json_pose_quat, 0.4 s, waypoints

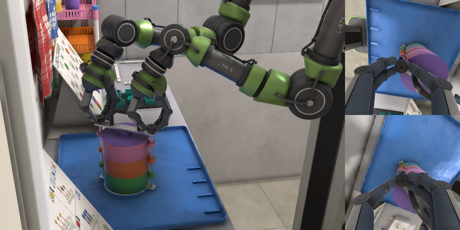R 632 0 208, 0 -6 -100, -85 -53 3, 21, tips 0 -21 146, 12 19 146, -12 16 146. L 506 74 207, -4 1 -100, 100 6 -4, 21, tips 0 19 144, 12 -19 147, -12 -18 147. Base. Camera 660 1103 761, -18 -87 -45, -98 19 2
{"right": {"position": [0.632, 0.000, 0.208], "rotation": [0.027, 0.875, -0.483, 0.017], "gripper": 0.021, "thumb": [0.000, -0.021, 0.146], "index": [0.012, 0.019, 0.146], "middle": [-0.012, 0.016, 0.146]}, "left": {"position": [0.506, 0.074, 0.207], "rotation": [0.018, -0.684, -0.729, 0.010], "gripper": 0.021, "thumb": [0.000, 0.019, 0.144], "index": [0.012, -0.019, 0.147], "middle": [-0.012, -0.018, 0.147]}, "base": [0.000, 0.000, 0.000]}

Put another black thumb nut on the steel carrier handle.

{"right": {"position": [0.632, 0.000, 0.222], "rotation": [0.027, 0.875, -0.482, 0.017], "gripper": 0.026, "thumb": [0.000, -0.022, 0.146], "index": [0.012, 0.020, 0.146], "middle": [-0.012, 0.020, 0.146]}, "left": {"position": [0.507, 0.074, 0.221], "rotation": [0.018, -0.683, -0.730, 0.010], "gripper": 0.022, "index": [0.012, -0.020, 0.147], "middle": [-0.012, -0.018, 0.146]}}
